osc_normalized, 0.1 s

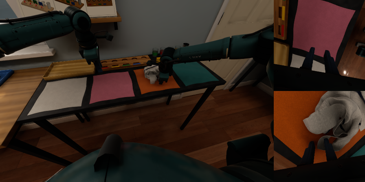R 566 -265 26, 31 -12 -94, 88 -32 34, 25. L 569 76 163, 20 -6 -98, -98 -5 -20, 26. Base. Head -12 46. Camera 108 -16 441, 68 -14 -72, -20 -98 0

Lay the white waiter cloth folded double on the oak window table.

[0.000, 0.000, 0.000, 0.000, 0.000, 0.000, 1.00, 0.000, 0.000, 0.000, 0.000, 0.000, 0.000, 0.53, 0.000, 0.000, 0.000, 0.000, 0.000]
